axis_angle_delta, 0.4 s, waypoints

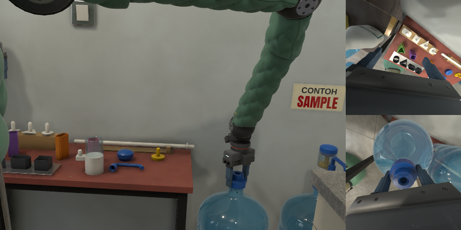R 375 -859 730, 0 -1 -100, 26 -96 1, 65. L 740 -14 1058, 0 0 -100, 0 -100 0, 110. Camera -591 -287 1238, 92 -30 -24, -30 -95 5

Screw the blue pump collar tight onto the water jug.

right position: -0.1 0.0 0.0; rotation: 0.21 0.16 0.96 0.5; gripper: 7.8
left position: 0.0 0.0 0.0; rotation: -0.66 -0.75 0.01 0.1
